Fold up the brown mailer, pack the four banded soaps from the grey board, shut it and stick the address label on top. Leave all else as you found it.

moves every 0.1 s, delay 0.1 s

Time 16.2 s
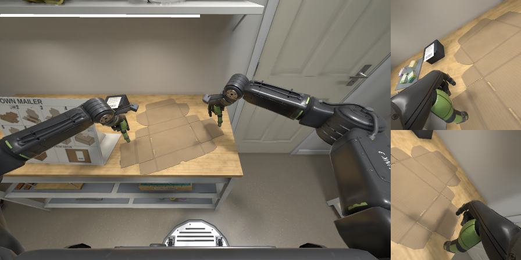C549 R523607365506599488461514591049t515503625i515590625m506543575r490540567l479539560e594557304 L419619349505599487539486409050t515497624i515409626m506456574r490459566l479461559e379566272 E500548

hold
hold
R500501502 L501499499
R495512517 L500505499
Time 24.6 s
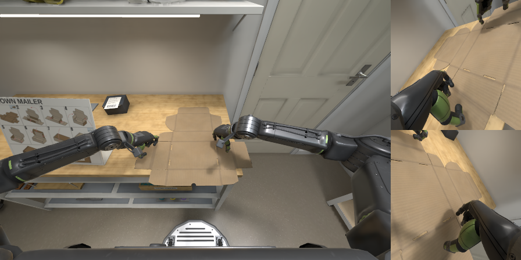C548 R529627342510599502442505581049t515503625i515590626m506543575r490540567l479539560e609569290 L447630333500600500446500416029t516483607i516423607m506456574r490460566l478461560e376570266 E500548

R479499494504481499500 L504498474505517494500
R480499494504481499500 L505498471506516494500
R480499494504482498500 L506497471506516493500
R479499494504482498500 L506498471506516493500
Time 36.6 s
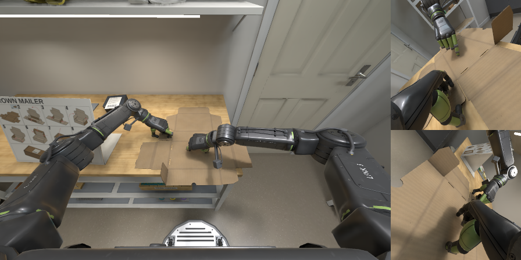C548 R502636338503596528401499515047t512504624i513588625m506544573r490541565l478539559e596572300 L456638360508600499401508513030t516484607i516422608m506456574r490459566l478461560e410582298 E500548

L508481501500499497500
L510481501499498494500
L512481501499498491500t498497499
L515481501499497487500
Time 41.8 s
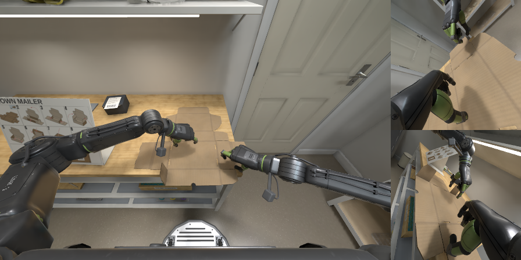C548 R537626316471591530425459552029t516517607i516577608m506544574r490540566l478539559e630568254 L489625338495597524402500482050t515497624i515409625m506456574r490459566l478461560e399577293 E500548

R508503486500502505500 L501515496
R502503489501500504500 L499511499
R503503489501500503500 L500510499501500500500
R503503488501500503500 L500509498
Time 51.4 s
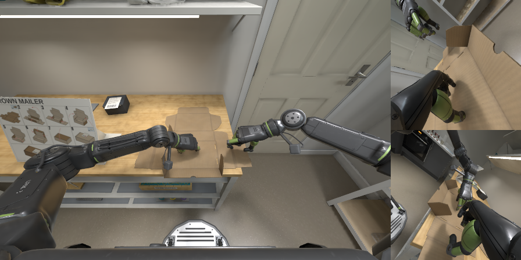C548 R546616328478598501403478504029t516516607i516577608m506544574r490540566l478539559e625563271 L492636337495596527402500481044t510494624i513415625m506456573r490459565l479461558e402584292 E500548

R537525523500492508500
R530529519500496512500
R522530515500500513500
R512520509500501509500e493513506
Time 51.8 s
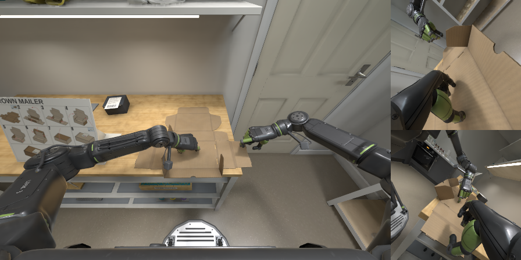C548 R561627336464593498407464495029t516516607i516577608m506544574r490540566l478539559e622571274 L492636337495596527402500481044t510494624i513415625m506456573r490459565l479461558e401584292 E500548

R503508504
hold
hold
hold
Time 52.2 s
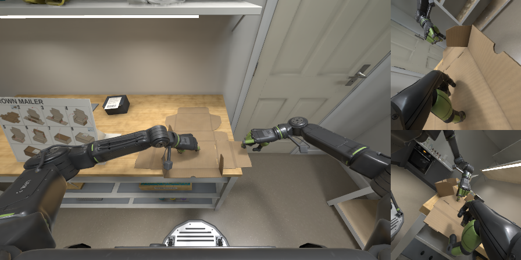C548 R562631337459591498409459495029t516516607i516577608m506544574r490540566l478539559e620574275 L492636337495596527402500481044t510494624i513415625m506456573r490459565l479461558e401584292 E500548

hold
R499500503
R499501504
R499501504
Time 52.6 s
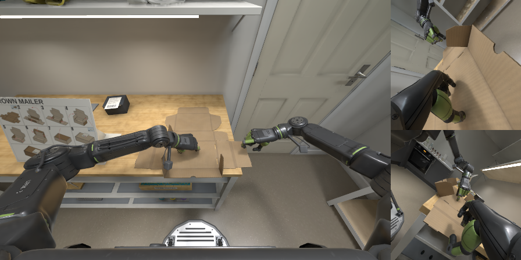C548 R562631338460591498409460495029t516516607i516577608m506544574r490540566l478539559e620574275 L492636337495596527402500481044t510494624i513415625m506456573r490459565l479461558e401584292 E500548

hold
hold
hold
R498510500500501505500
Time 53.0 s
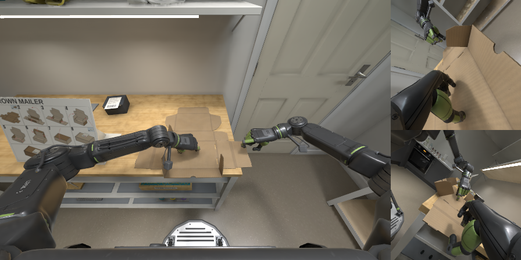C548 R563631338460591498409460495029t516516607i516577608m506544574r490540566l478539559e620574276 L492636337495596527402500481044t510494624i513415625m506456573r490459565l479461558e401584292 E500548

R497519500500502511500
R493522500499502512500e489527499
R488517501499502509500e489525499
R482513500500501506500e490521498
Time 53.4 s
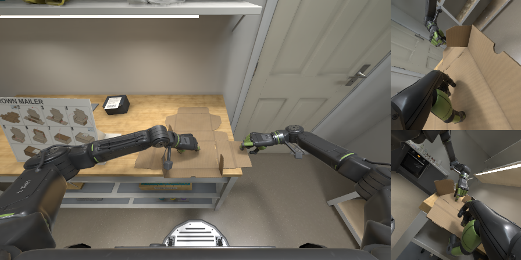C548 R560638338447585498415447498029t516516607i516577608m506544574r490540566l478539559e617581275 L492636337495596528402500481044t510494624i513415625m506456573r490459565l479461558e401584292 E500548

R480507500500501505500e492517498
R486496500e497510497
R493486501
R497481502500500501500
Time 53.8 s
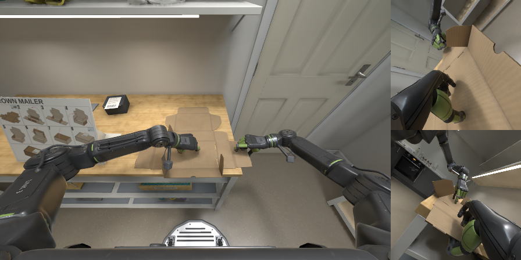C548 R554638337442582499418442499029t516516607i516577608m506544574r490540566l478539559e614588274 L492636337495596527402500481044t510494624i513415625m506456573r490459565l479461558e402584292 E500548

R496480501
R493480501500500503500
R491481501500500504500t500501500
R489483501
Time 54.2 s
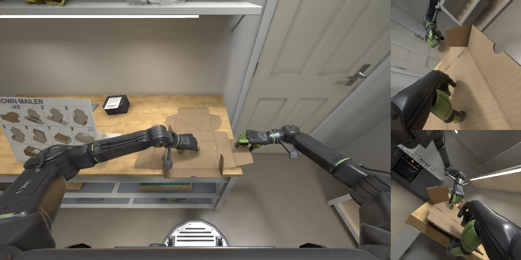C548 R552630337440580499420440499029t516516607i516577608m506544574r490540566l478539559e616586273 L492636337495596527402500481044t510494624i513415625m506456573r490459565l479461558e401584292 E500548

R487484501
R485482502
R484479501
R482475501t500501499
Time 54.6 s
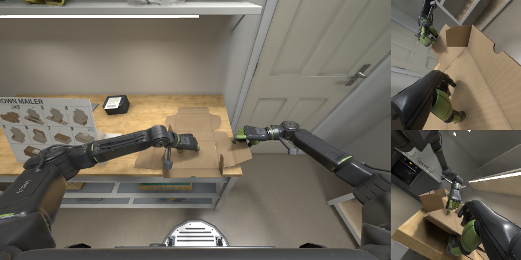C548 R547622337438579499421438499029t516516607i516577608m506544574r490540566l478539559e617584273 L492636337495596527402500481044t510494624i513415625m506456573r490459565l479461558e401584292 E500548

R479473501500500498500e503488505
R474474501500500496500e501487508
R470475501500500496500e498489511
R466478501499500497500t499500500
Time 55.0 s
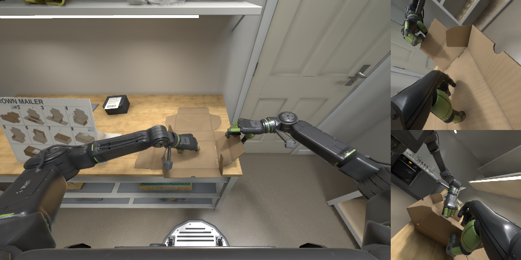C548 R537612337441581499419441498028t516517606i516577608m506544574r490540566l478539559e618580275 L492636337495596527402500481044t510494624i513415625m506456573r490459565l479461558e401584292 E500548

R465481501500500497500
R462486501500500499500
R465491501500500501500
R489498501
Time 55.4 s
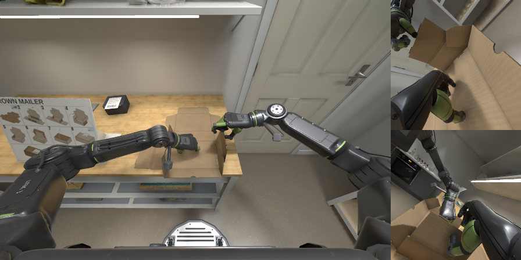C548 R522604337443582499418443499028t516517607i516577608m506544574r490540566l478539559e614578281 L492636337495596527402500481044t510494624i513415625m506456573r490459565l479461558e402584292 E500548

R518503502500500501500e508498491
R533506502t500499500e512496487
R534508502
R531512504500500498500
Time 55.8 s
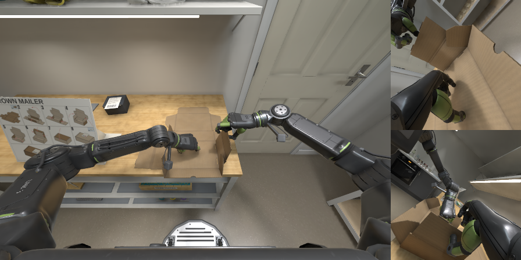C548 R530605337442582499418442498029t516517607i516577608m506544574r490540566l478539559e616578279 L492636337495596528402500481044t510494624i513415625m506456573r490459565l479461558e402584292 E500548

R528516507500500496500
R527519509499500495500
R526519513499499495500
R515514529500498492500e485497523
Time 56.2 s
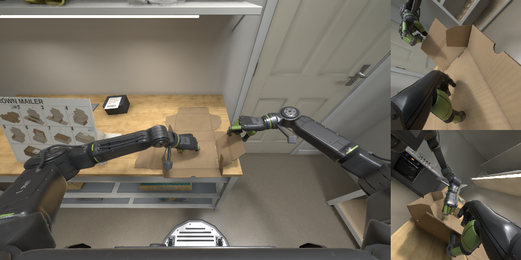C548 R543612340447585499415447499029t516516607i516577608m506544574r490540566l478539559e618578276 L492636337495596527402500481044t510494624i513415625m506456573r490459565l479461558e402584292 E500548

R502509545501496488500e470493542
R495508550501495485500e461490548
R493511544501495484500e458489545
R492515532502494484500
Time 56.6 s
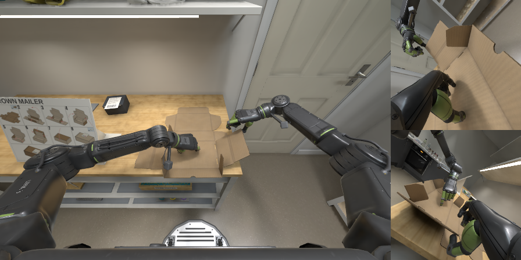C548 R545617357462592497408462493029t516516607i516577608m506544574r490540566l478539559e607576290 L492636337495596527402500481044t510494624i513415625m506456573r490459565l479461558e401584292 E500548

R491519519502494483500
R490523510502495484500
R489527505502495486500
R489531501502496490500
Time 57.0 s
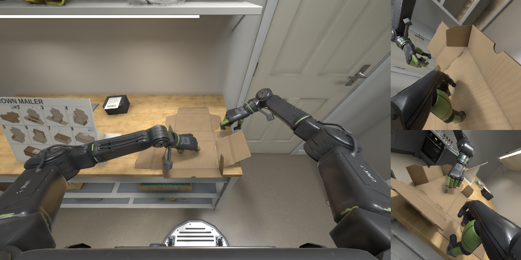C548 R543627364484599497403484484029t516516607i516577608m506544574r490540566l478539559e593573302 L492636337495596527402500481044t510494624i514415625m506456573r490459565l479461558e402584292 E500548

R490531499501498494500
R494520499
R497507500
hold
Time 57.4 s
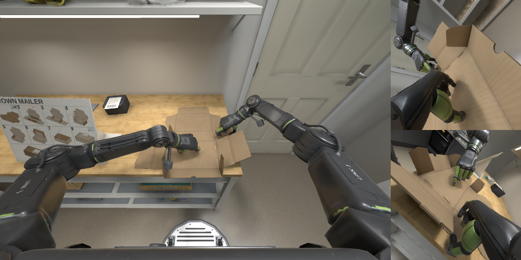C548 R540637363492600498402492481029t516516607i516577608m506544574r490540566l478539559e588577303 L492636337495596527402500481044t510494624i514415625m506456573r490459565l479461558e402584292 E500548

L494518500
hold
R499504501
R499508501
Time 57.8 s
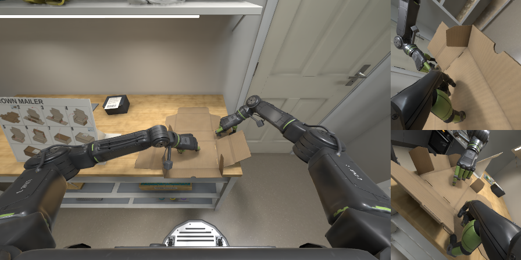C548 R540637363492600498402492481029t516516607i516577608m506544574r490540566l478539559e588577303 L492636337495596527402500481044t510494624i514415625m506456573r490459565l479461558e402584292 E500548

R499507501
R499503501
R499502501
R499502500
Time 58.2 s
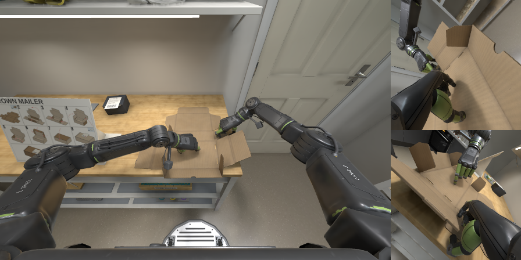C548 R540639363492600498402492481029t516516607i516577608m506544574r490540566l478539559e586578303 L492636337495596527402500481044t510494624i514415625m506456573r490459565l479461558e402584292 E500548

hold
hold
R500500501
hold
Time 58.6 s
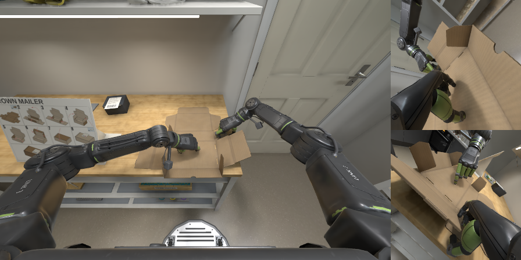C548 R540640363492600498402492481029t516516607i516577608m506544574r490540566l478539559e586578303 L492636337495596527402500481044t510494624i514415625m506456573r490459565l479461558e402584292 E500548

R499500501
R499501501
R499502501
R499503501
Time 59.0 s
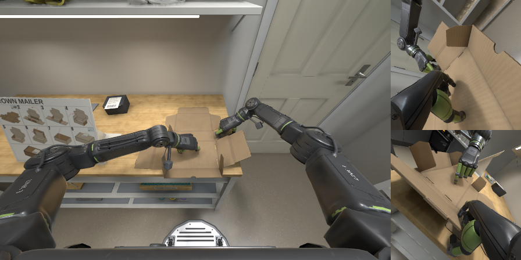C548 R540640363492600498402492481029t516516607i516577608m506544574r490540566l478539559e586578303 L492636337495596527402500481044t510494624i514415625m506456573r490459565l479461558e402584292 E500548

hold
R499503500
hold
Rt500501500
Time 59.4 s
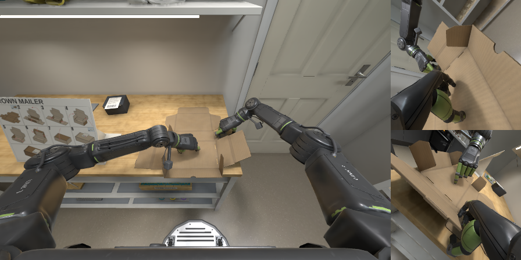C548 R540640364492600498402492481029t516516607i516577608m506544574r490540566l478539559e586578303 L492636337495596527402500481044t510494624i514415625m506456573r490459565l479461558e402584292 E500548

hold
R499500501
hold
R498500501
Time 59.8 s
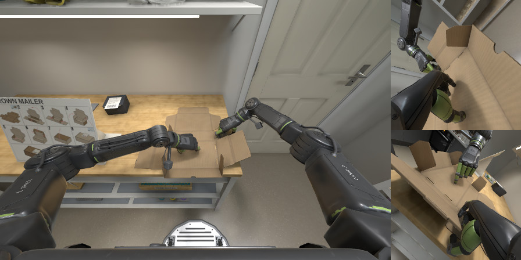C548 R540640363492600498402492481028t516517607i516577608m506544574r490540566l478539559e586578303 L492636337495596527402500481044t510494624i514415625m506456573r490459565l479461558e402584292 E500548

R497500500t500499500
R495500500
R494501500
R494501500
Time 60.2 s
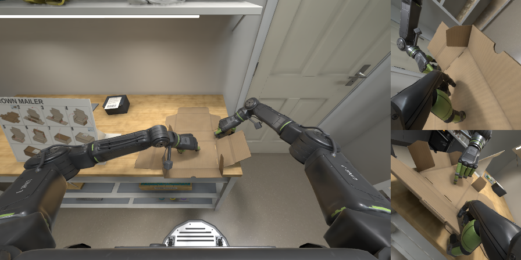C548 R538640363492600498402492481029t516516607i516577608m506544574r490540566l478539559e586578303 L492636337495596527402500481044t510494624i514415625m506456573r490459565l479461558e402584292 E500548

R500500501t500501500
hold
hold
R499501500
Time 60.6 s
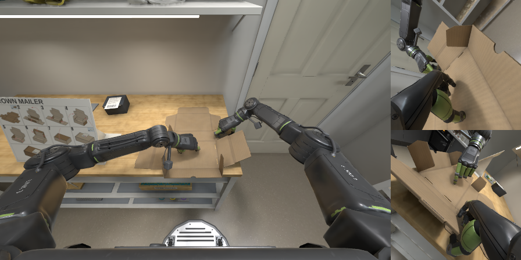C548 R539640363492600498402492481029t516516607i516577608m506544574r490540566l478539559e586579303 L492636337495596527402500481044t510494624i514415625m506456573r490459565l479461558e402584292 E500548

hold
hold
hold
R498501500
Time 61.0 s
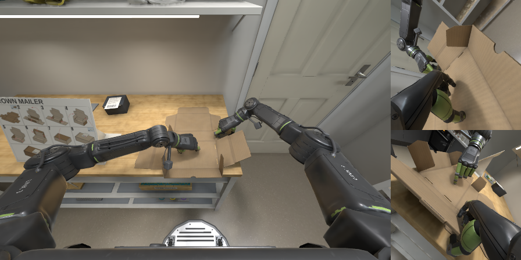C548 R539640363492600498402492481029t516516607i516577608m506544574r490540566l478539559e586579303 L492636337495596527402500481044t510494624i514415625m506456573r490459565l479461558e402584292 E500548

hold
R496501500
R494501500
R499500501t500501499
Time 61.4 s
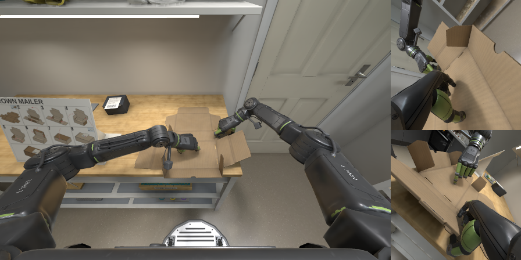C548 R538640363492600498402492481029t516516607i516577608m506544574r490540566l478539559e586579303 L492636337495596527402500481044t510494624i514415625m506456573r490459565l479461558e402584292 E500548

hold
hold
hold
hold
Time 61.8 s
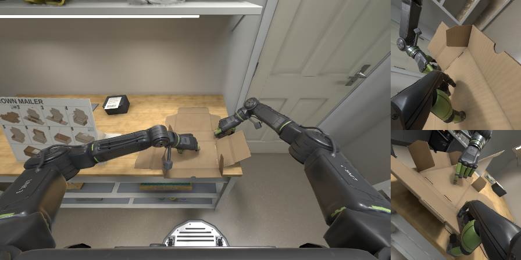C548 R539640363492600498402492481029t516517607i516577608m506544574r490540566l478539559e585579303 L492636337495596527402500481044t510494624i514415625m506456573r490459565l479461558e402584292 E500548

hold
R496501500501501499500
R495500500501502499500
R495498500
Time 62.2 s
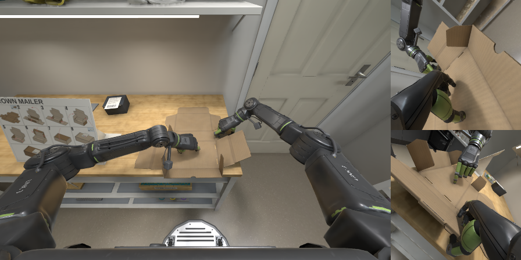C548 R538640364493600499402493482029t516516607i516577608m506544574r490540566l478539559e586579303 L492636337495596527402500481044t510494624i514415625m506456573r490459565l479461558e402584292 E500548

R495494500
R495490500
R495487500t500502499
R493484501499501502500
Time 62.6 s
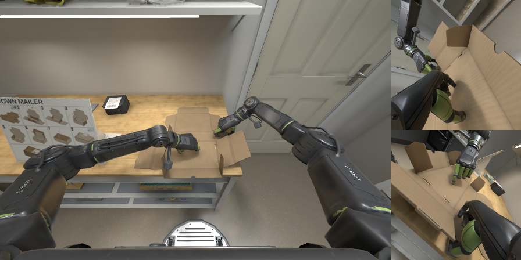C548 R538638363493600499402493483030t516515607i516577608m506544574r490540566l478539559e587578303 L492636337495596527402500481044t510495624i514415625m506456573r490459565l479461558e401584292 E500548

R491482501499501503500
R489480500499502506500
R487480500499502509500
R485482501498503512500t499503499
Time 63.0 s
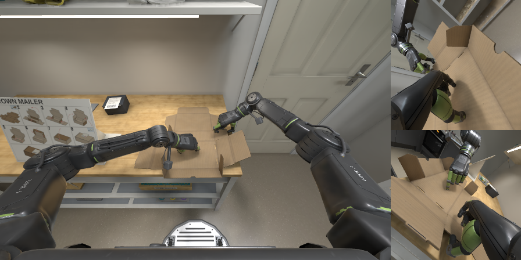C548 R535630364487599499402487486030t516516607i516577608m506544574r490540566l478539559e589576303 L492636337495596527402500481044t510494624i514415625m506456573r490459565l479461558e401584292 E500548

R482483501498505515500t499503499
R481486501498505517500
R480491501499505517500t499502499
R478502505499505513500
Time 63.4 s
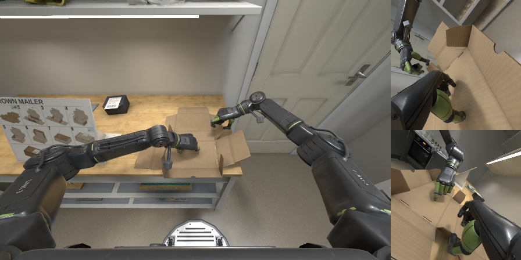C548 R528622364465594498406465493027t516519606i516577608m506544574r490540566l478539559e590579301 L492636337495596527402500481044t510494624i514415625m506456573r490459565l479461558e401584292 E500548

R476512507499505508500t500499500e488511501
R469517505499503502500t499497501e484507505
R464510503500501496500t500498501e483501507
R464513502500500492500t500498501e479499510
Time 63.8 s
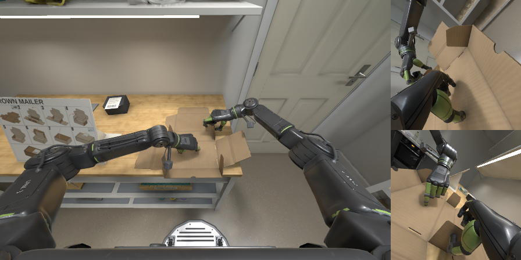C548 R517626365458591499409458498027t516518606i516577608m506544574r490540566l478539559e587583301 L492636337495596527402500481044t510494624i514415625m506456573r490459565l479461558e402584292 E500548

R469519504500500490500t500498500
R479520504500500491500
R488516503501500493500
R493515502501500494500
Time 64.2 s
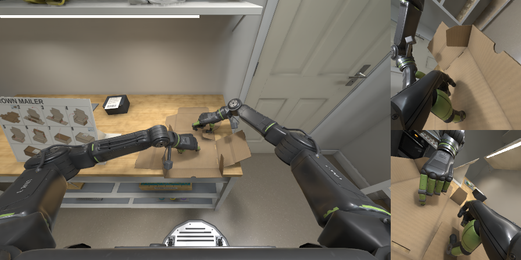C548 R507633366470595499405470498029t516516607i516577608m506544574r490540566l478539559e577582305 L492636337495596527402500481044t510494624i514414625m506456573r490459565l479461558e402584292 E500548

R495511502500500493500
R504495502500500491500
R515480503500500488500
R521480503500500489500
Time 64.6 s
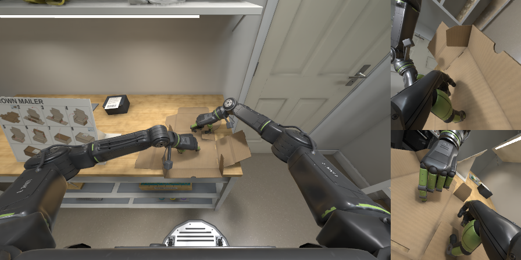C548 R507634367482598500402482498029t516516607i516577608m506544574r490540566l478539559e574581306 L492636337495596527402500481044t510494624i514414625m506456573r490459565l479461558e402584292 E500548

R520488502500500493500
R519494502500500494500
R517495502500500495500
R511496502500500497500
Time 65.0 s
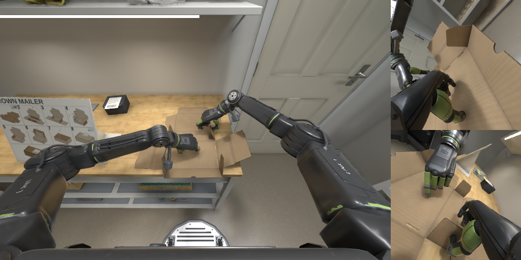C548 R516629368493600500400493498029t516516607i516577608m506544574r490540566l478539559e579575307 L492636337495596527402500481044t510494624i514415625m506456573r490459565l479461558e402584292 E500548

hold
hold
hold
hold
